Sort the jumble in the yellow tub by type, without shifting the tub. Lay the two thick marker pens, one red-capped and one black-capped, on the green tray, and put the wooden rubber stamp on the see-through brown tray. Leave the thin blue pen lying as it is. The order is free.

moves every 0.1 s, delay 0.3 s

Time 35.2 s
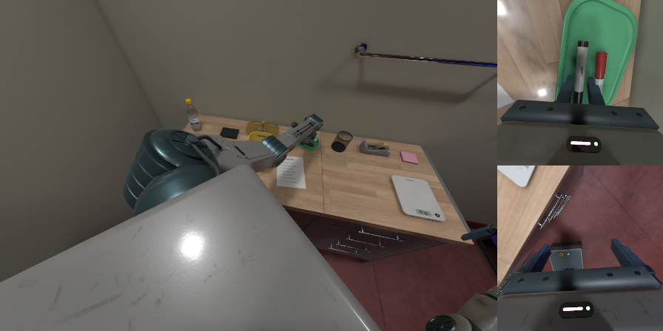C553 R674639268500600500553500415110e603618223 L584686432507594535545466583025e520615348

L488442486
L484435481
L483434479
L486444481
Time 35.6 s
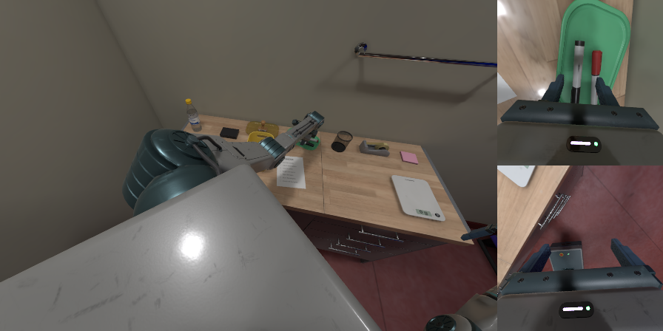C553 R674639268500600500553500415110e602618223 L584680432507594535545466583061e517617347

L489457485500500500500
L493473490
hold
hold
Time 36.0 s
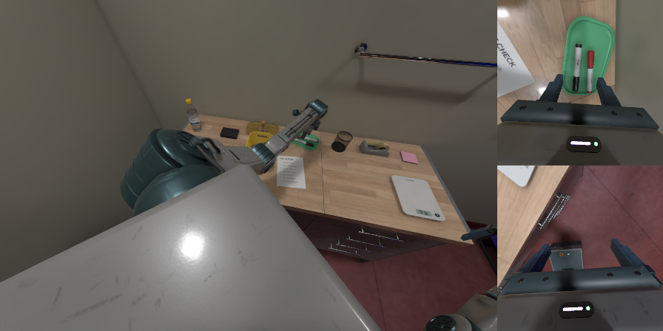C553 R674639268500600500553500415110e603618223 L580661427507593535545466582061e510623346

hold
hold
hold
hold
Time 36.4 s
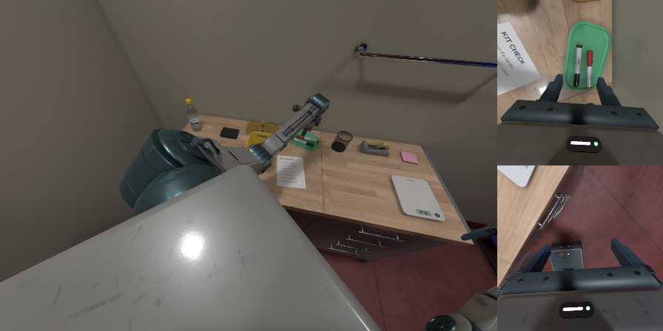C553 R674639268500600500553500415110e603618223 L578655424507593535545466582061e508624347

hold
hold
hold
hold
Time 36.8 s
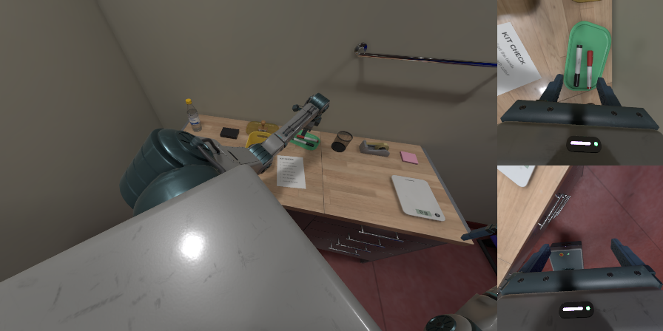C553 R674639268500600500553500415110e603618223 L578655424507594535545466582061e508624347

hold
hold
hold
